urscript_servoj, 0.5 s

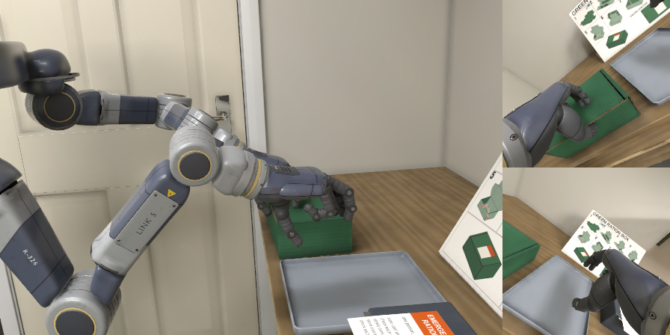R joints -1 33 5 104 12 -77 -8, 597 -174 953, 39 13 -91, 91 12 41, 70, tips 15 4 124, 24 89 125, 7 89 125, -10 40 66, -21 39 59. L joints 32 79 -92 103 28 -74 77, 561 73 899, 25 -1 -97, -97 2 -25, 46, tips 15 -16 124, 24 -75 125, 6 -77 125, -10 -41 64, -22 -39 58. Torso joints 504. Base. Camera 472 -860 1247, 3 96 -27, 100 -5 -6
servoj([-0.0127, 0.5731, 0.0907, 1.8190, 0.2151, -1.3516, -0.1355]) # right
rq_move(68) # right
set_thumb([0.015, 0.004, 0.124]) # right
set_index([0.024, 0.089, 0.125]) # right
set_middle([0.007, 0.089, 0.125]) # right
set_ring([-0.010, 0.040, 0.066]) # right
set_little([-0.021, 0.039, 0.059]) # right
servoj([0.5585, 1.3703, -1.6137, 1.7922, 0.4962, -1.2912, 1.3460]) # left
rq_move(134) # left
set_thumb([0.015, -0.016, 0.124]) # left
set_index([0.024, -0.075, 0.125]) # left
set_middle([0.006, -0.077, 0.125]) # left
set_ring([-0.010, -0.041, 0.064]) # left
set_little([-0.022, -0.039, 0.058]) # left
set_torso([0.504])
set_base([0.000, 0.000, 0.0000])

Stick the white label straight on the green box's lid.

servoj([-0.0277, 0.4840, 0.0736, 1.9261, 0.0653, -1.2767, -0.0888]) # right
set_middle([0.007, 0.090, 0.125]) # right
servoj([0.5537, 1.3622, -1.6222, 1.7713, 0.5137, -1.2835, 1.3364]) # left
rq_move(141) # left
set_thumb([0.015, -0.017, 0.124]) # left
set_middle([0.006, -0.074, 0.125]) # left
set_little([-0.021, -0.039, 0.059]) # left
set_base([0.000, 0.000, -0.0005])
